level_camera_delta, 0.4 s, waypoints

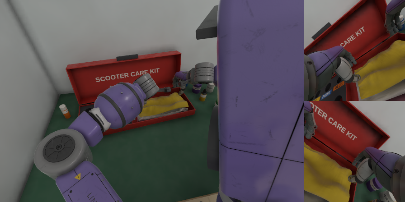R 135 477 607, -6 98 17, -33 -18 93, 38, tips 15 21 125, 21 74 126, 4 74 125, -13 74 122. L -41 477 535, -5 98 17, 26 18 -95, 38, tips 15 -20 124, 21 -74 125, 4 -74 125, -13 -74 122. Base. Camera 550, 0 68 73, 100 0 0

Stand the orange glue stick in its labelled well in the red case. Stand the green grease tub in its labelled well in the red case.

R513458488497494498524t500486500i500513500m500513500r500513500 L485463491499500500514t500507500i500494500m500493500r500493500
